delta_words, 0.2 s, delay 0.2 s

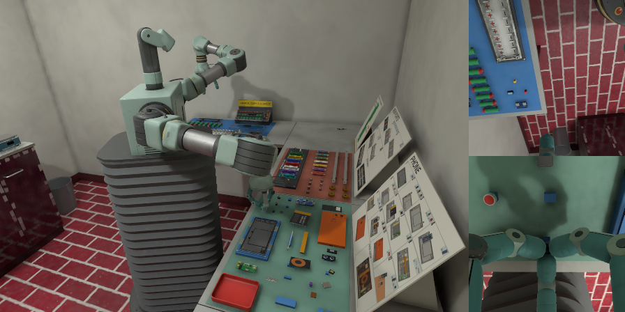R 67 633 909, 0 100 0, -77 0 -63, 6, tips 0 -10 132, 10 5 132, -10 5 132. L -191 328 1657, 0 100 0, 4 0 -100, 142, tips 0 82 147, 71 -41 147, -71 -41 147. Base. Camera 1450, -3 42 91, 100 6 0

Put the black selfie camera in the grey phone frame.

R up 9 near 1 close 4t500501499i498499499m502499499 L right 0 B500500500
